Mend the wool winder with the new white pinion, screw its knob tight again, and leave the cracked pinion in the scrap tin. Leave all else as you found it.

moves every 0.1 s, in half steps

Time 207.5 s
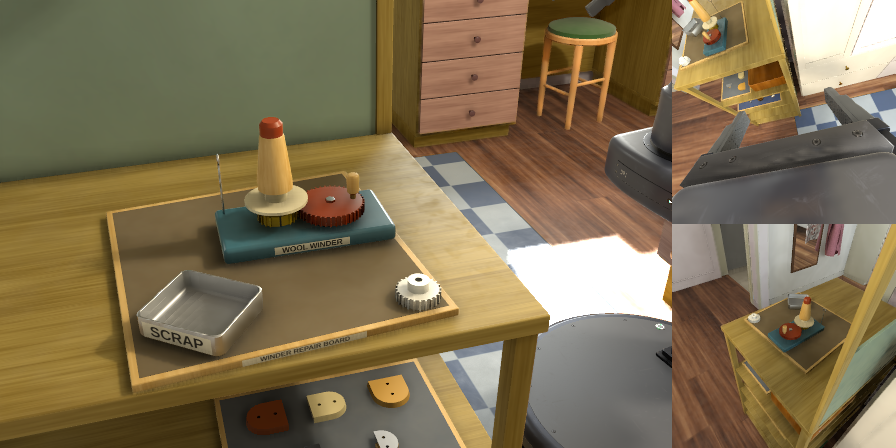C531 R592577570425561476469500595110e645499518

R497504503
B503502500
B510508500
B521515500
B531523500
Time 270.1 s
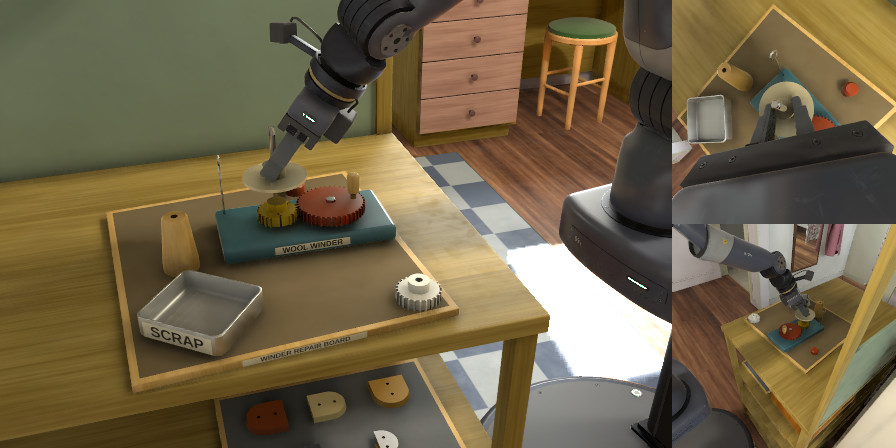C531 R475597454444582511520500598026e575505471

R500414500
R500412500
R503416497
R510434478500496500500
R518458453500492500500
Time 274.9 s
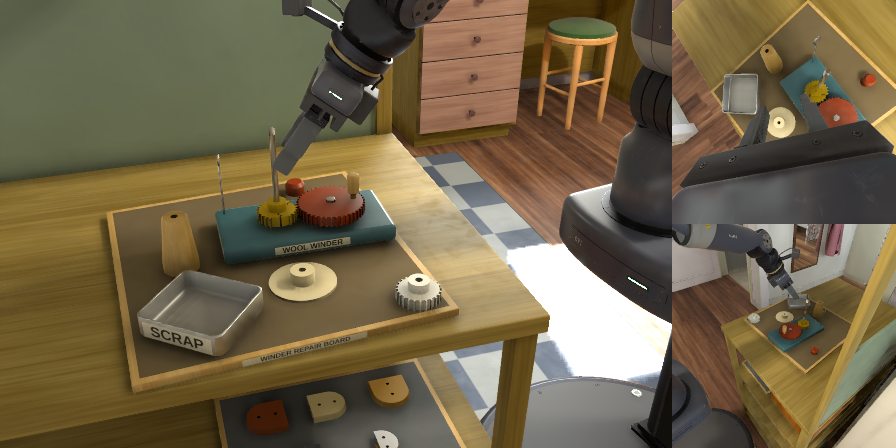C531 R481586439443582505509500600047e583502470

R475448572500512500500
R477476564499512502500
R483504550500512500500
R490518528
R497518510
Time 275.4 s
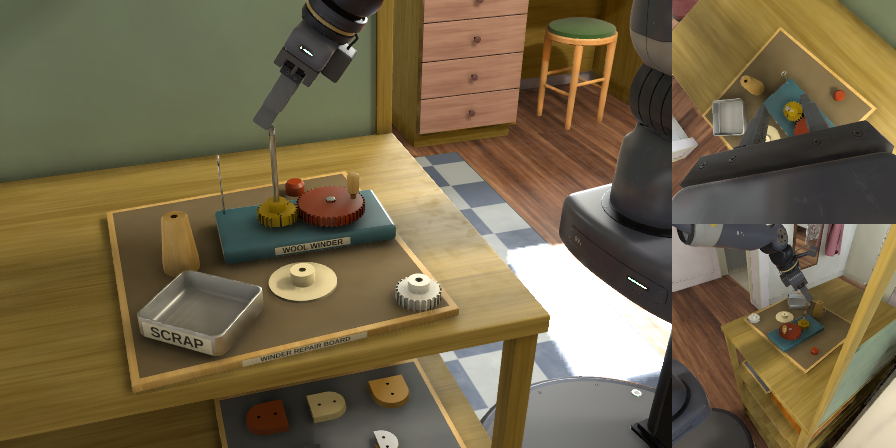C531 R475581453444582510519500598047e582502474

R500512503
hold
hold
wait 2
R500508500500502500494
R500518500
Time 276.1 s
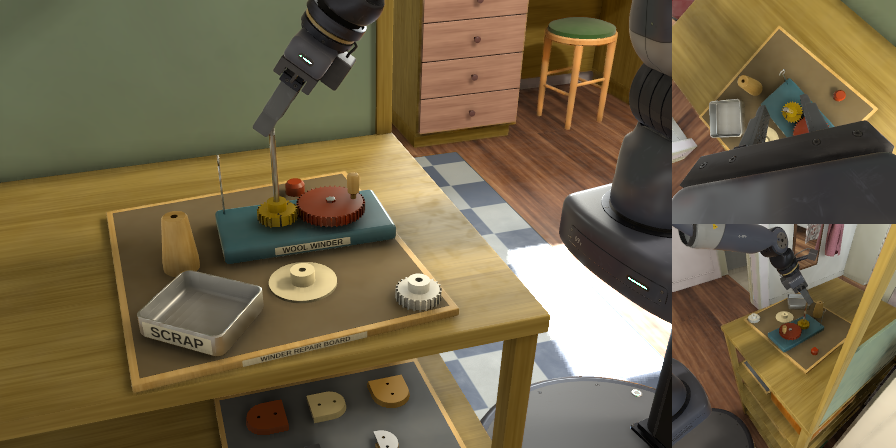C531 R475584454444582511520500598044e581502473

R500536500
R502552501
R502570501
R502576501
R500568500
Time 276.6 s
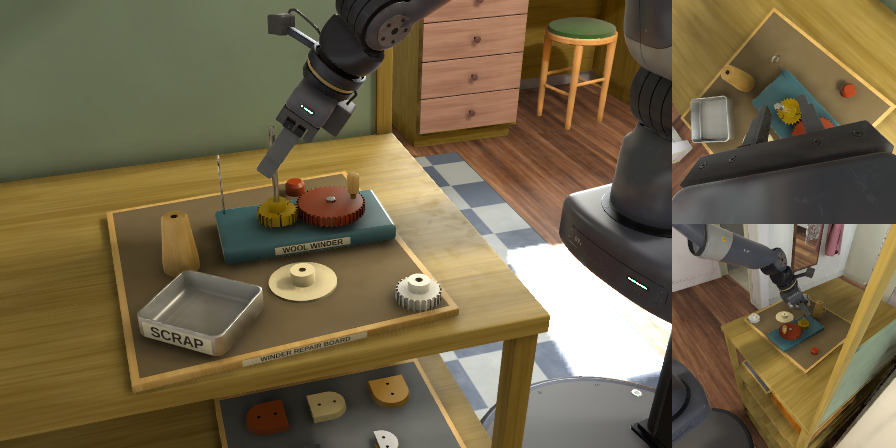C531 R475599454444582511520500598041e575505471

R500554500
R503542500
R502534501
R502524501
R502518501
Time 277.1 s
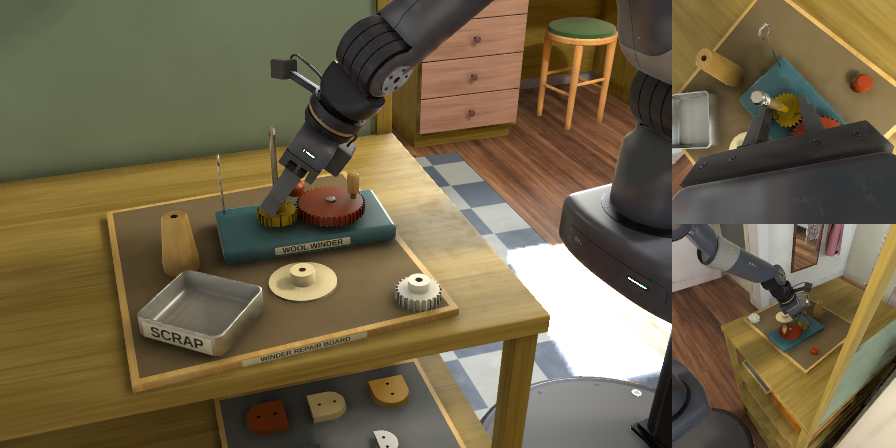C531 R475610453444582511520500598041e569508469

R502510501
hold
R502504501500498500500
R502504501500498500476
hold
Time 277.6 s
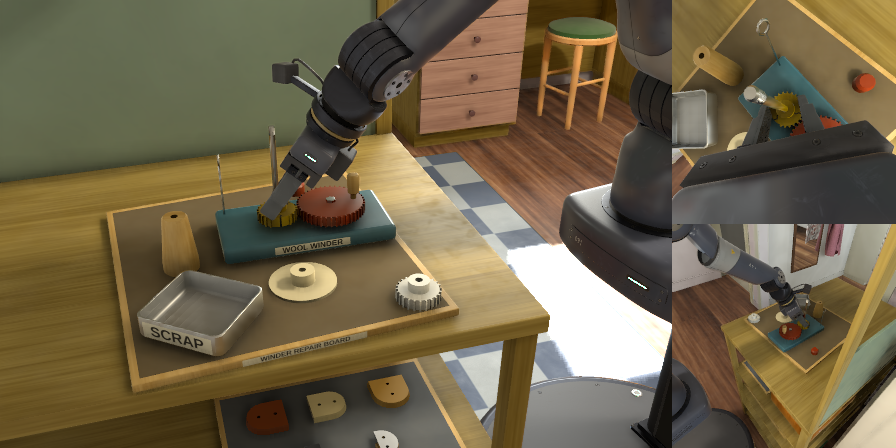C531 R475611453443582510519501598038e569508469

hold
R500504503
hold
hold
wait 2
R498494499
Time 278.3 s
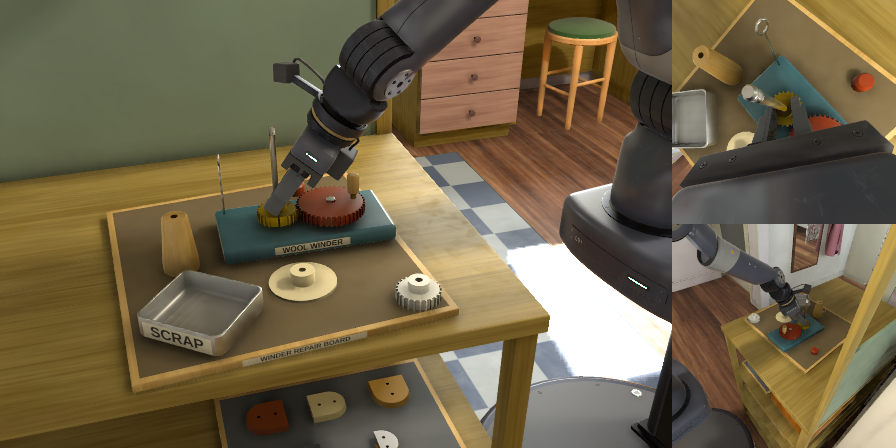C531 R475611454444582511519501598022e569508469

R498482499
R498456499
R498432499
R500418500
R500414500
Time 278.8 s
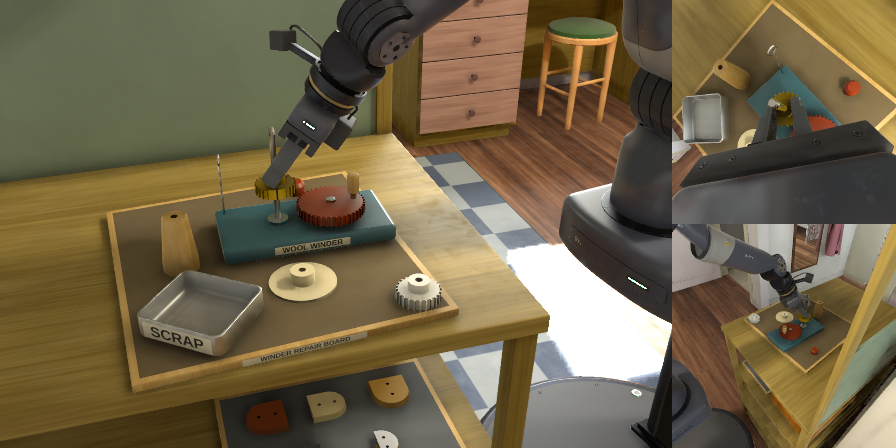C531 R475599454444582511519500598022e575505471

R500410500
R501410498
R500410497
R498420490
R488456464500496500500
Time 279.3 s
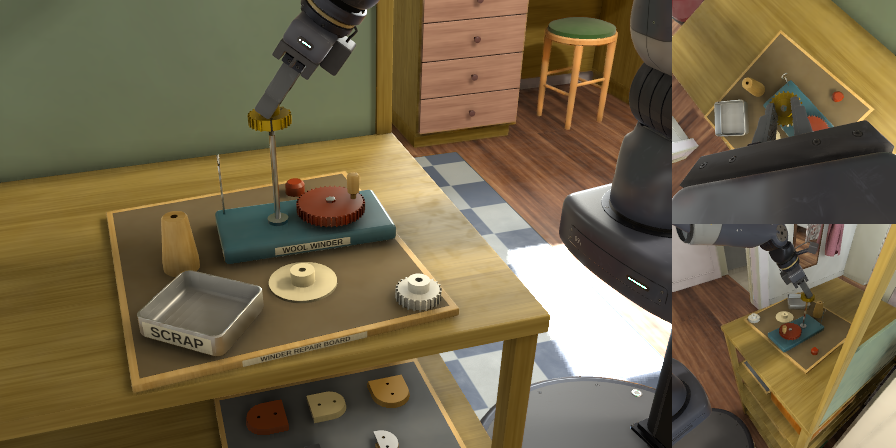C531 R475577453444582511519500598022e583501474

R476500440500492500500
R469534427500488500500
R469548424499488502500
R470554422499488502500
R472554423499490502500
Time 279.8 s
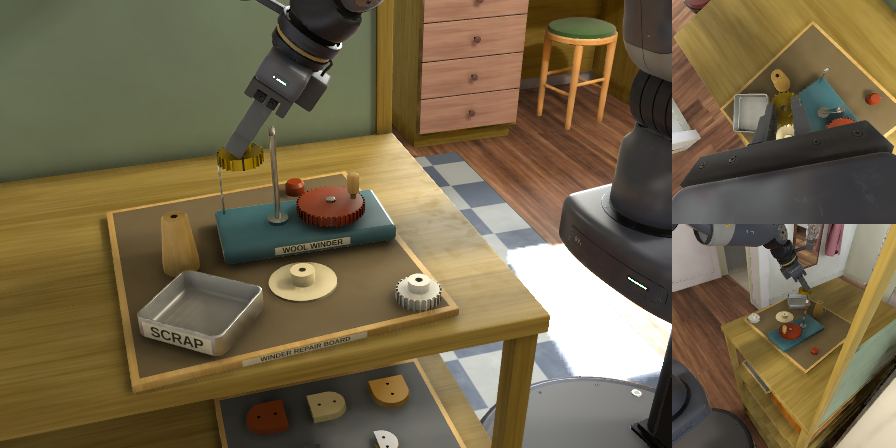C531 R468584434443582506510500600022e572507465

R470554425499488502500
R472554426500488500500
R470554425500488500500
R474552427499490502500
R480552445499492502500
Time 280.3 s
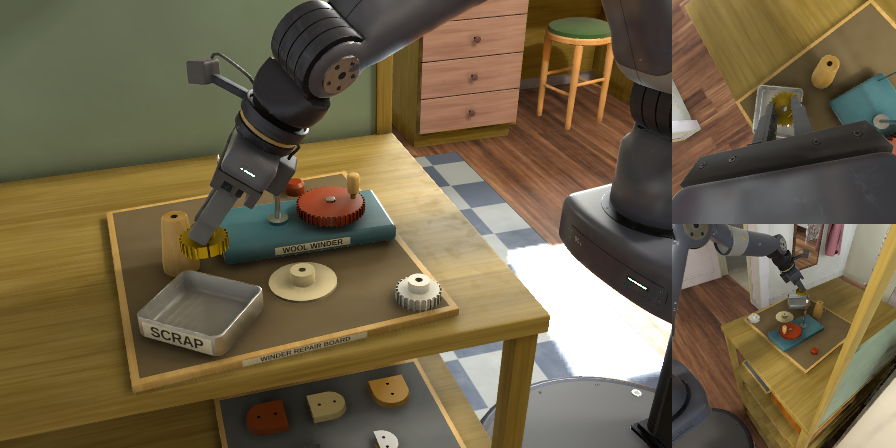C531 R460599413443582500500500600022e560518454

R486552463500492500500
R493540484
R500526497499498502500
R502510501
R502502501
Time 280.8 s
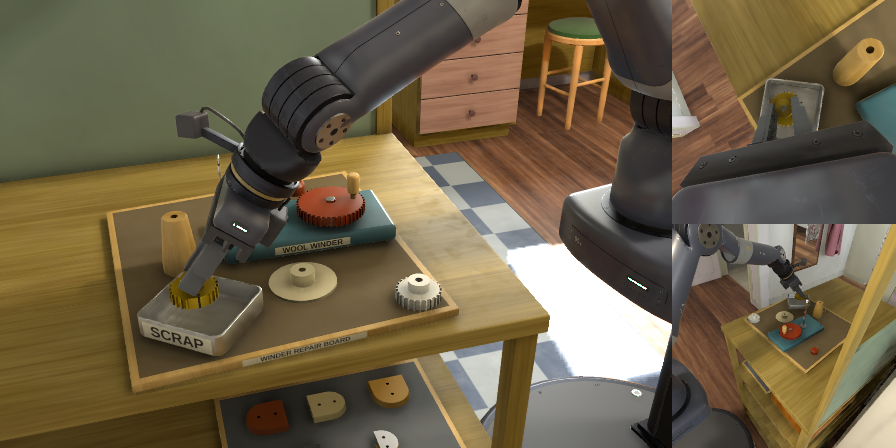C531 R458609408442582498496500600022e556524450

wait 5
R502496504
hold
hold
R502498501
hold
R502500501
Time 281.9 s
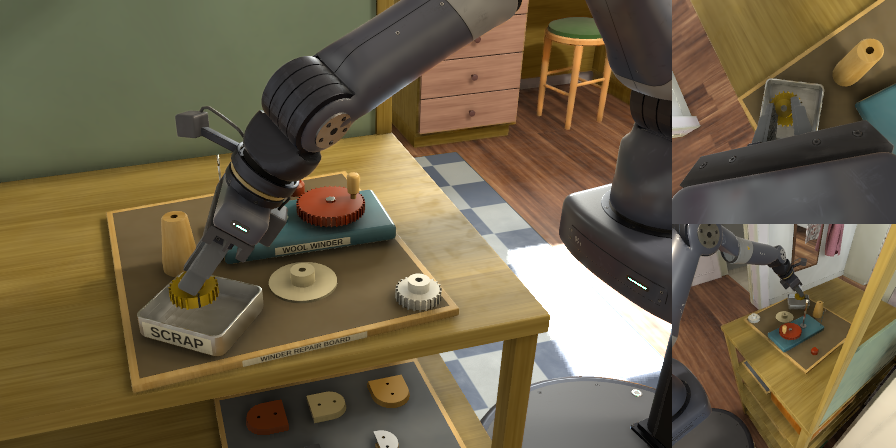C531 R458609408442582498496500600022e556524450

R502506501
R503514503
R503524503
R503530503500500497500
R503526503
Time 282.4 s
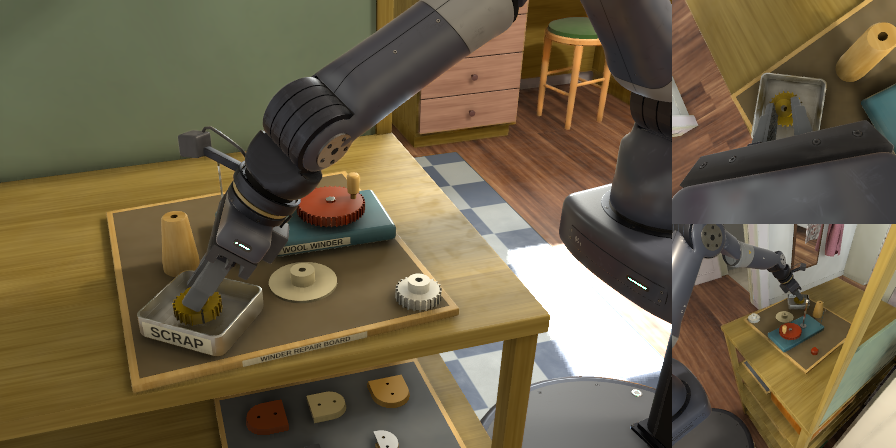C531 R458615408443582498496500600022e554525449

R502518501
R502512501
R502508501
hold
hold
R503500503
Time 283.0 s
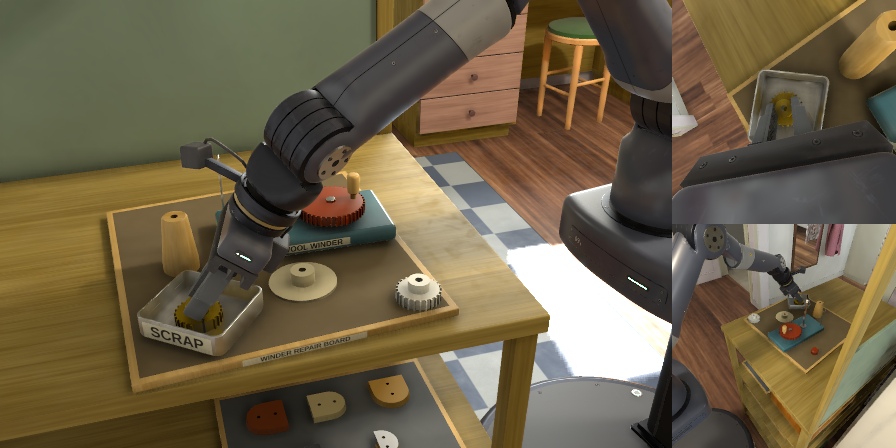C531 R458617408443582497496500600022e553527448

R503498503501500498519
hold
hold
hold
hold
hold
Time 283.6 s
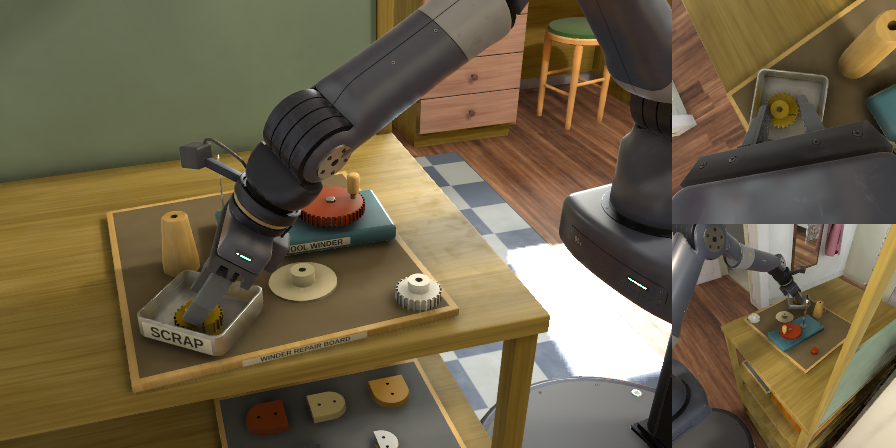C531 R458617408443582498496500600041e553527448

R502488501
R503476503500498500508
R512458504
R528446507499498502500
R554450510500496500500
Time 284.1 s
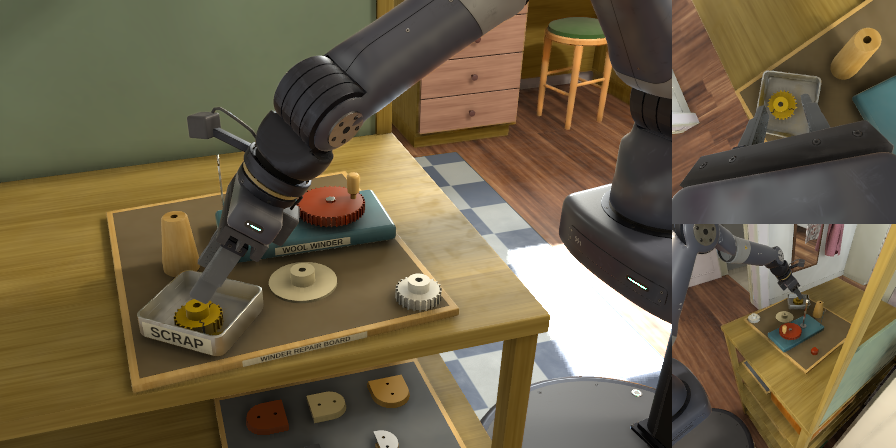C531 R462608409443582497494500600049e558522451

R578464514500494500500
R593478518500492500500
R595488520500494500500
R595492520501494498500
R597492519500494497500
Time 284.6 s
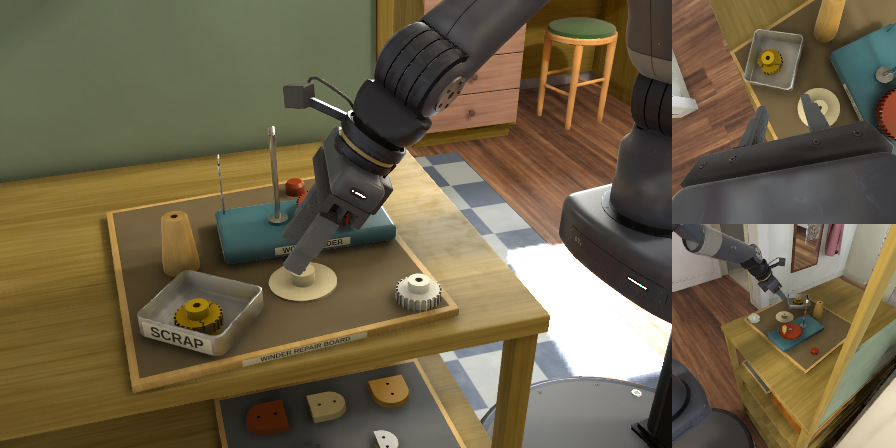C531 R487604413444582493488500599049e574508458

R597492519498494499500
R596492518500494500500
R596492518501494498500
R593494518501494498500
R577508516500494500500
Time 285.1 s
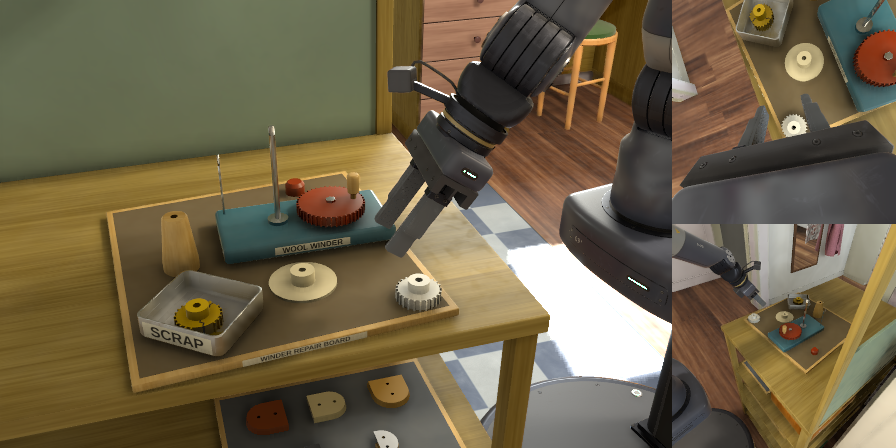C531 R512602418444582490482500598049e592500467

R557522512498496499500
R531526507500498497500
R512522502
R502514501
hold
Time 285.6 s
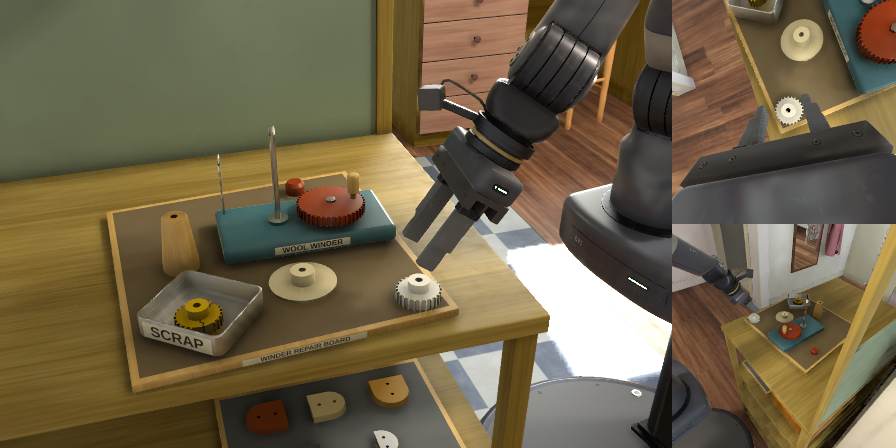C531 R518608419445583489481500598049e594500467

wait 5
R499500502
hold
hold
R500500500
hold
R500502500500500500492
R502510501
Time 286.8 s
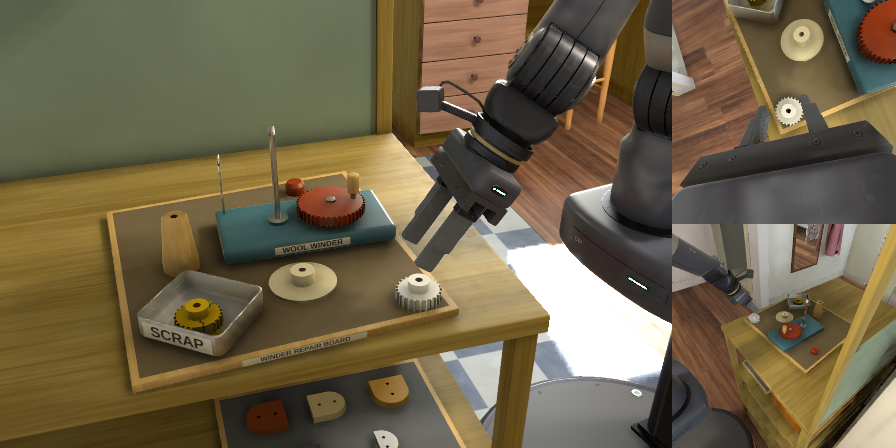C531 R518608419445583489481500598047e593500467

R502520501500498500500
R503532503
R503540503
R502536501
R500526500
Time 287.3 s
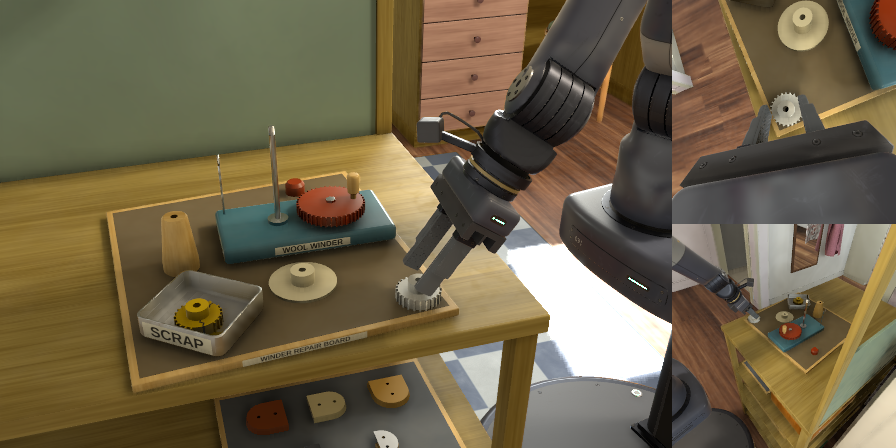C531 R518616419445583489480500598041e589502463

R502514501
hold
hold
R500500503500500500476
hold
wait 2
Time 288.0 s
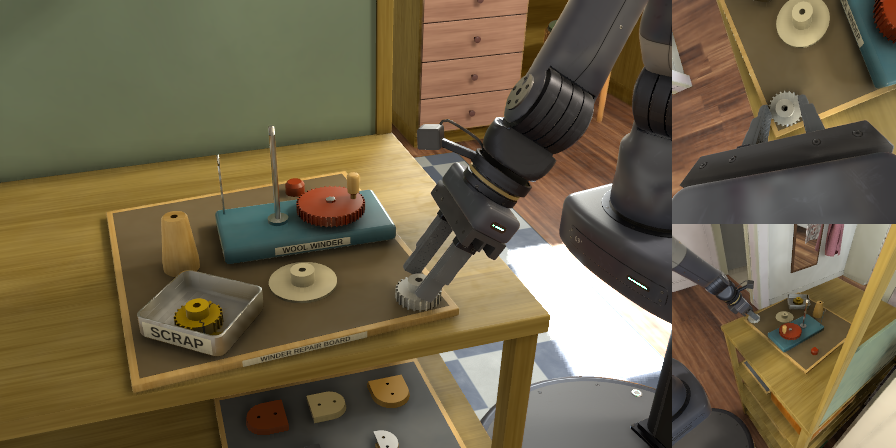C531 R518618419445583489480500598041e588503461

hold
hold
hold
R500498500
hold
R499498502500500500492
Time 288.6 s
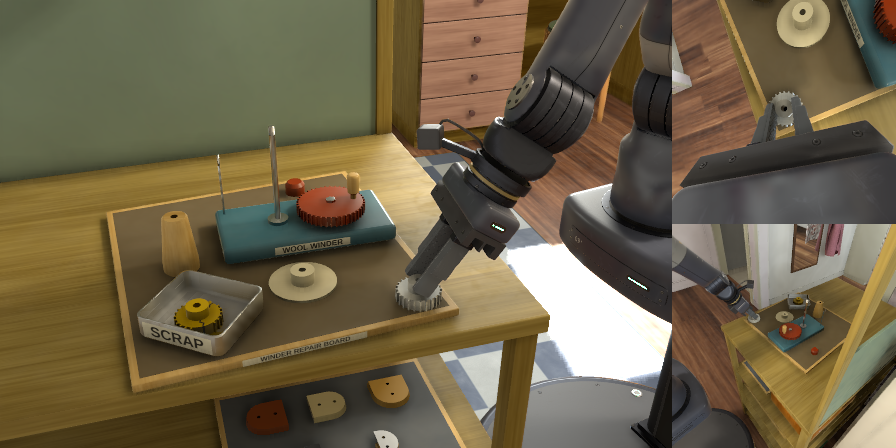C531 R518618419445583489480500598024e588503461

hold
hold
R502500501
hold
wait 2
R500488503
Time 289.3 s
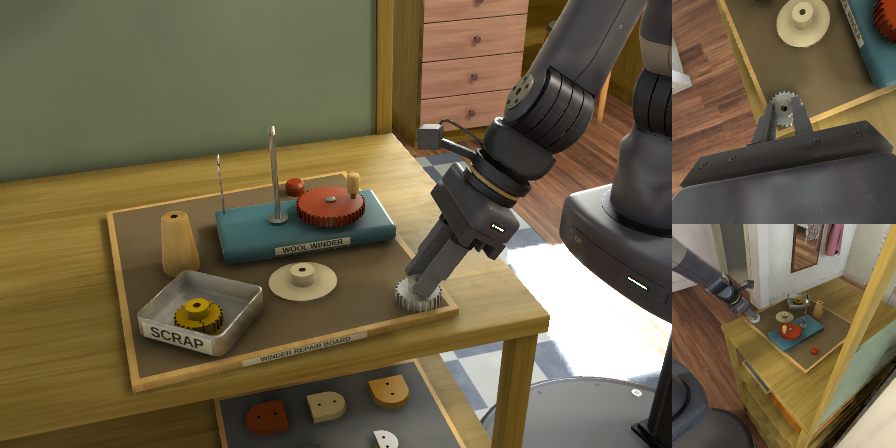C531 R518618419445583489480500598024e587503461

R497472503500502500500
R491450508500504500500
R481434518500508500500
R464428532500512500500
R447428547500514500500
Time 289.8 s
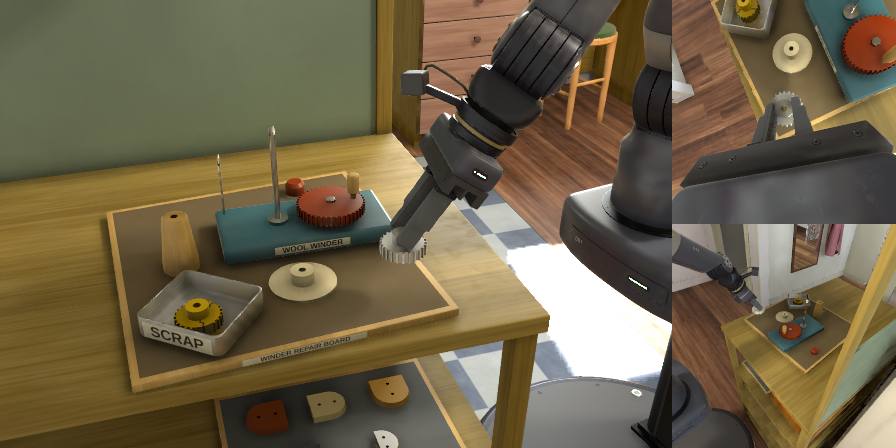C531 R512603424445583493487500599024e594499469

R437432552500516500500
R435436553499516502500
R433436554499516502500
R434436557500516500500
R435436555502516501500
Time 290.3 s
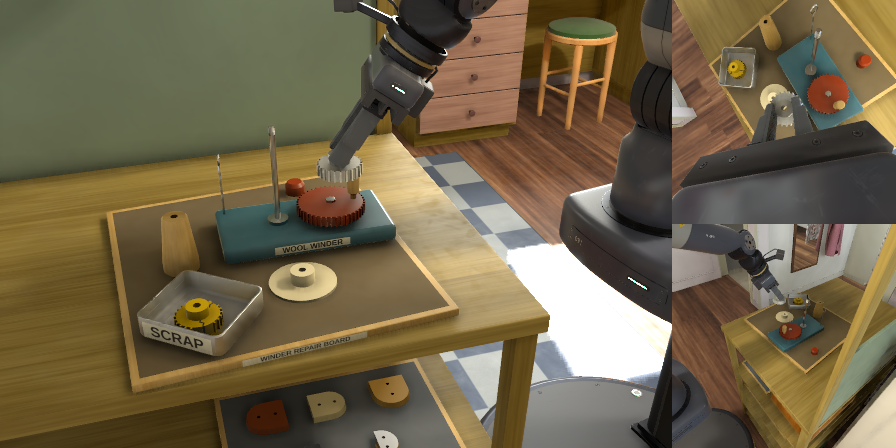C531 R496587437444583499500501600024e594499474

R435438553502516501500
R433436554500516500500
R436440554500514500500
R443464549502514501500
R452492541502514501500
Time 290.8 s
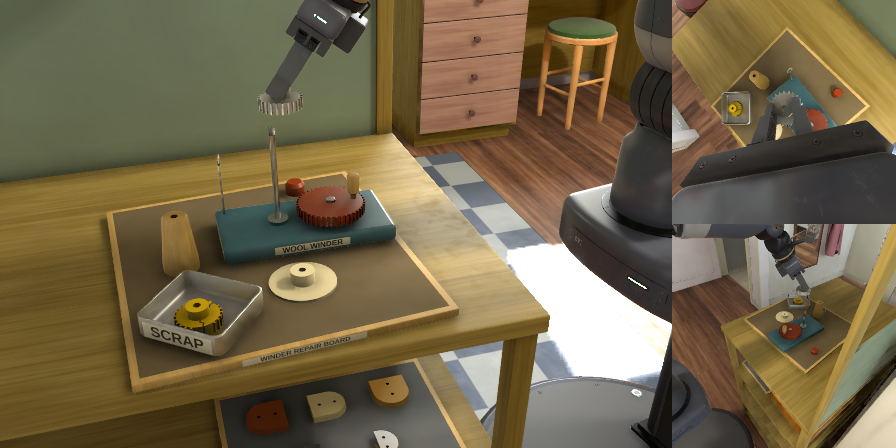C531 R479572451445583507514500599024e587500475

R473514524500512500500
R491520508
R502514501
hold
R502500501
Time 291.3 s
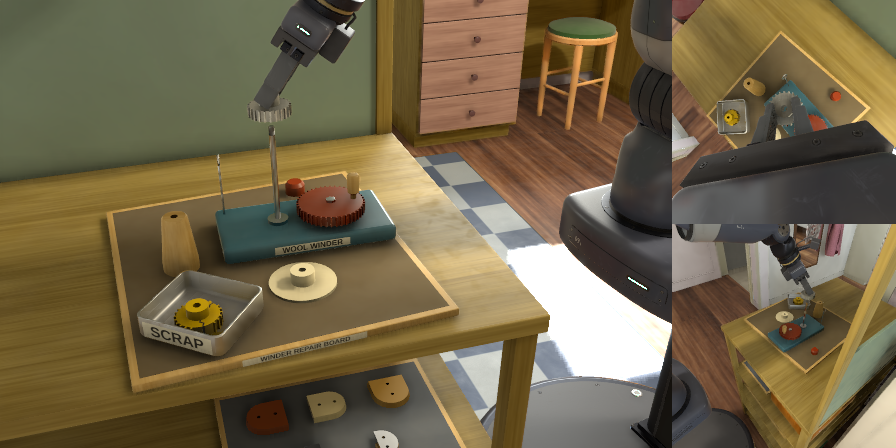C531 R475576454445583510519500598024e583501474

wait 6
R503498500
hold
hold
hold
R500506503
R499512504499500502500
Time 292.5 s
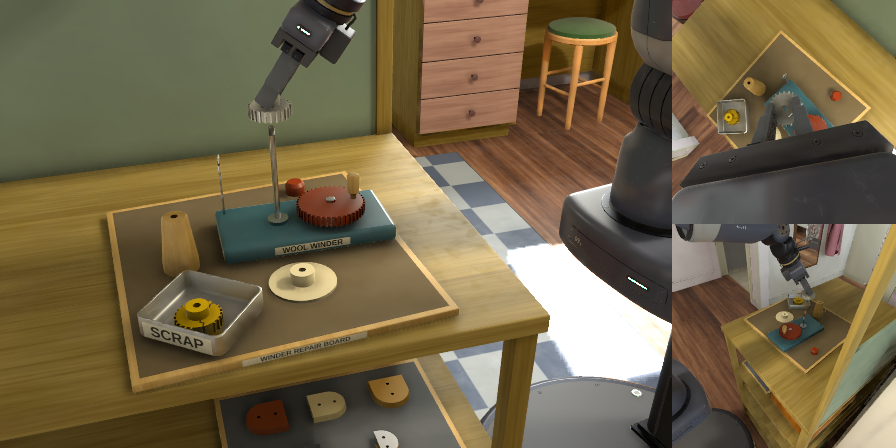C531 R475576453445583510519500598024e583501474

R499514504
R502512504
R502512501
R502512501
R502510501
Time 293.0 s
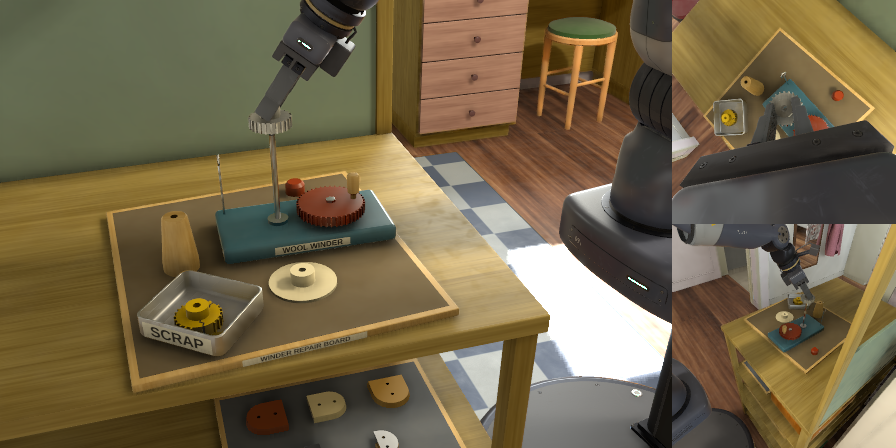C531 R475580454445583510519501598024e582502474

R502508501
hold
hold
hold
R500508503
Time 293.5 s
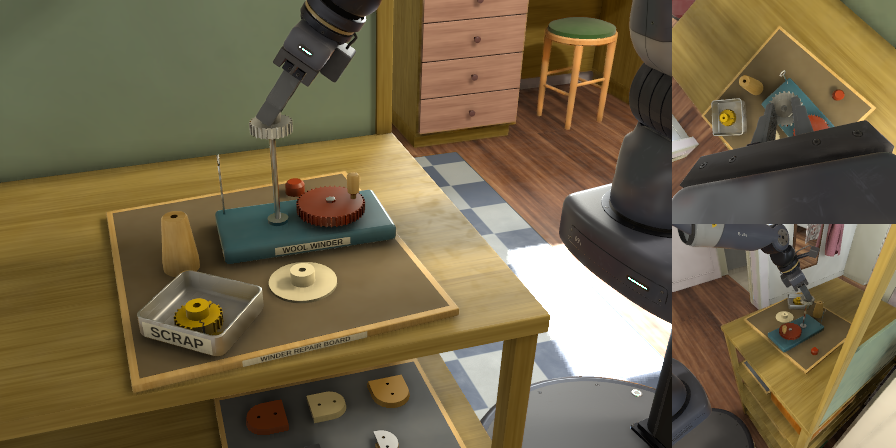C531 R475581454445583510519501598024e582502474

R500518503
R500534500
R500548500
R500556500
R500558503
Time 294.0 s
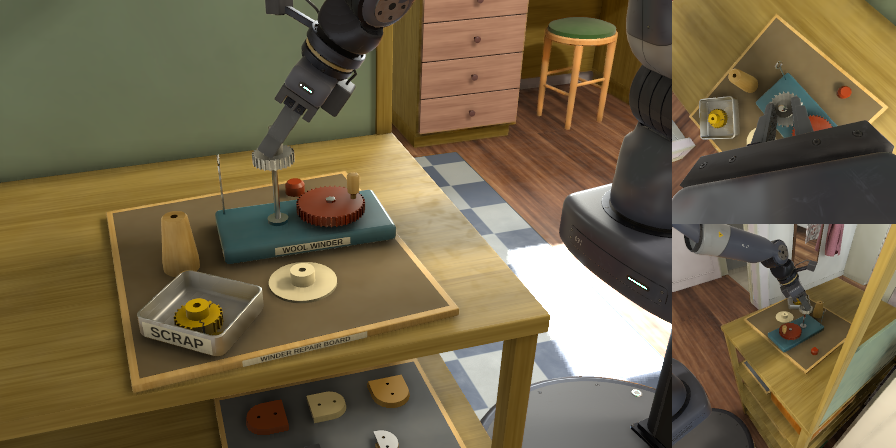C531 R475593454445583510519501598024e578503473

R500558503
R502558501
R500556500
R500552500
R502540501
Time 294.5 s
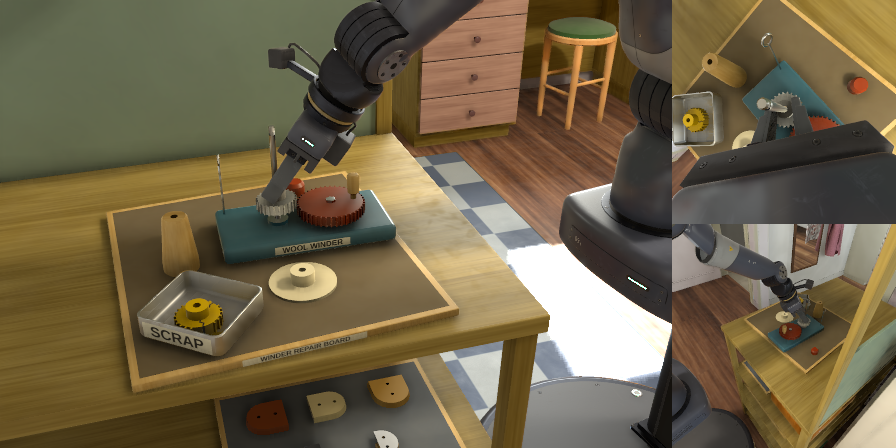C531 R475608454445583510519501598024e571507470

R502524501
R502516501
R502512501
R502506501
hold
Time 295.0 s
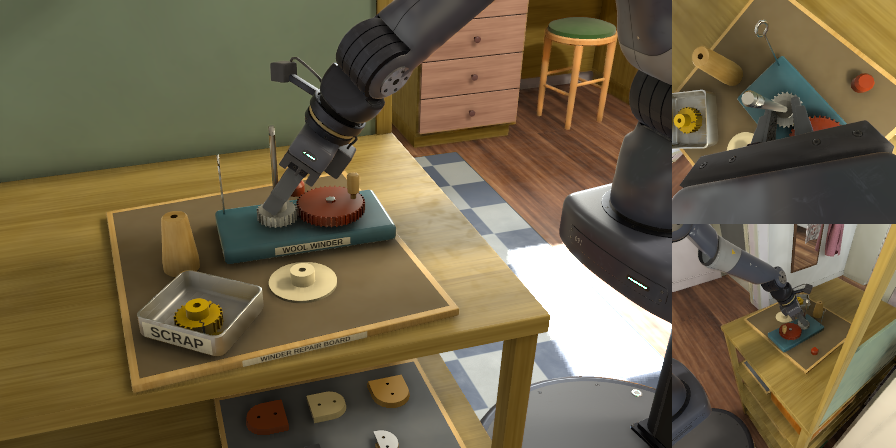C531 R475611454444583510519501598023e569508469

hold
R502502501
R502500501501500498518
hold
R500498500500500500500
hold
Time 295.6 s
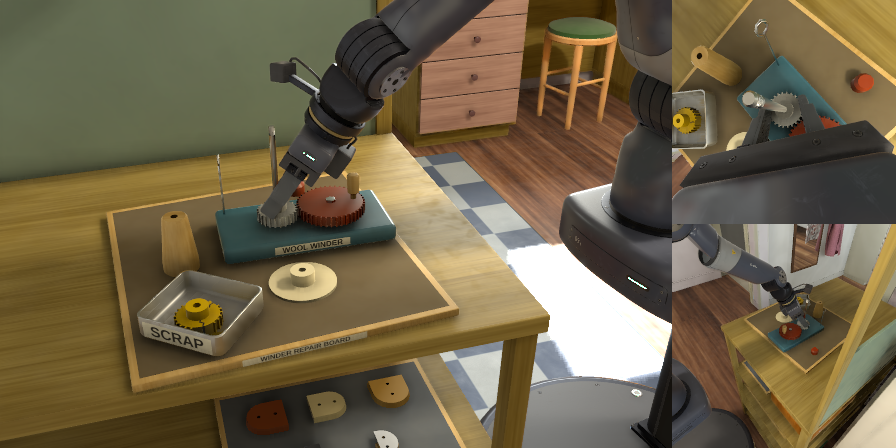C531 R475611454445583511519500598041e569508469

hold
hold
R504490501
R508480499500498500500
R518462491500496500500
R526452477500494500511
